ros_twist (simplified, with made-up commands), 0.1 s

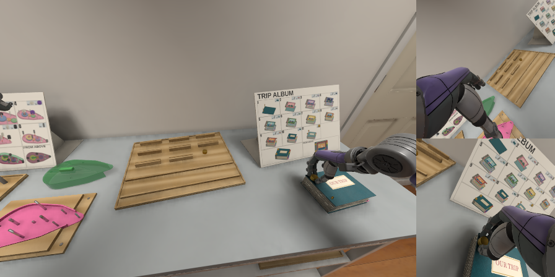R 558 -290 61, 0 -1 -100, 98 18 0, 14, tips 15 33 124, 24 62 125, 6 61 124, -10 42 56. L 290 380 362, 0 0 -100, -100 0 0, 96, tips 15 12 123, 21 -106 124, 4 -106 125, -13 -107 122. Base. Head 9 36. Camera 188 14 453, 79 13 -59, 16 -99 0

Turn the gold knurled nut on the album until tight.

right_twist: {linear: {x: 0.001, y: 0.004, z: 0.003}, angular: {x: 0.01, y: 0.01, z: -1.61}}
right_gripper: {position: 0.000}
right_thumb: {thumb_x: 0.007, thumb_y: 0.040, thumb_z: -0.021}
right_index: {index_x: -0.002, index_y: -0.029, index_z: -0.009}
right_middle: {middle_x: 0.002, middle_y: -0.022, middle_z: -0.007}
right_ring: {ring_x: 0.000, ring_y: 0.000, ring_z: 0.000}
left_twist: {linear: {x: 0.000, y: 0.000, z: 0.000}, angular: {x: 0.00, y: 0.00, z: 0.00}}
left_gripper: {position: 0.096}
left_thumb: {thumb_x: 0.000, thumb_y: 0.000, thumb_z: 0.000}
left_index: {index_x: 0.000, index_y: 0.000, index_z: 0.000}
left_middle: {middle_x: 0.000, middle_y: 0.000, middle_z: 0.000}
left_ring: {ring_x: 0.000, ring_y: 0.000, ring_z: 0.000}
cmd_vel: {linear: {x: 0.000, y: 0.000}, angular: {z: 0.00}}
head: {pan: 0.00, tilt: 0.00}
